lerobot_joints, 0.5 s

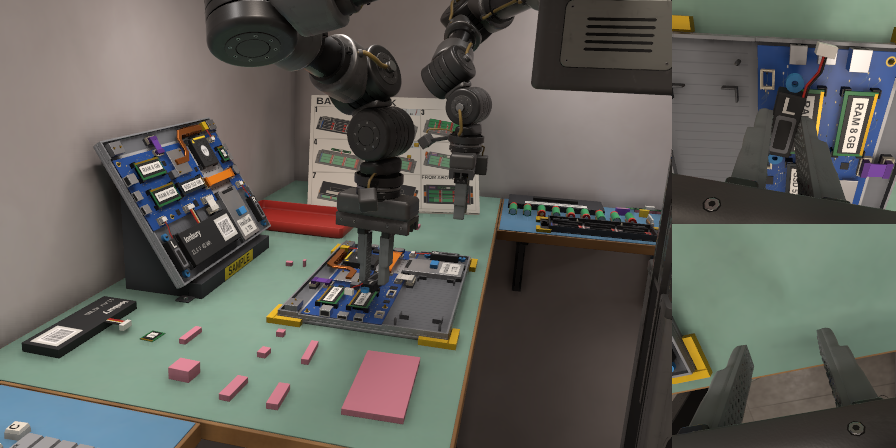R joints 75 52 -123 136 -61 -38 -16, 267 -323 897, 0 0 -100, 5 -100 0, 50. L joints 76 9 -117 118 -70 -26 101, 331 95 890, 0 0 -100, 99 -13 0, 19. Torso joints 871. Base. Camera 95 987 1222, 30 -91 -27, -95 -32 3
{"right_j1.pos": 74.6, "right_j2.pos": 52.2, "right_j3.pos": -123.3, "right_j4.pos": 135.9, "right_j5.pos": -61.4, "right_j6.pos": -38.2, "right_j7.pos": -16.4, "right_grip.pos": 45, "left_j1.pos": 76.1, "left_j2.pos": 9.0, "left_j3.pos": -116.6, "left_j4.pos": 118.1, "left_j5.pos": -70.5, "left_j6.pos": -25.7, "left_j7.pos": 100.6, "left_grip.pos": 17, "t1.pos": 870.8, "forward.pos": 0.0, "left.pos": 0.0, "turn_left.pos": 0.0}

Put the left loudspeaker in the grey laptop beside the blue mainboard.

{"right_j1.pos": 74.6, "right_j2.pos": 52.1, "right_j3.pos": -123.3, "right_j4.pos": 135.8, "right_j5.pos": -61.4, "right_j6.pos": -38.3, "right_j7.pos": -16.4, "right_grip.pos": 45, "left_j1.pos": 73.4, "left_j2.pos": 6.0, "left_j3.pos": -126.2, "left_j4.pos": 128.9, "left_j5.pos": -69.8, "left_j6.pos": -36.4, "left_j7.pos": 94.7, "left_grip.pos": 8, "t1.pos": 871.6, "forward.pos": 0.0, "left.pos": 0.0, "turn_left.pos": 0.0}
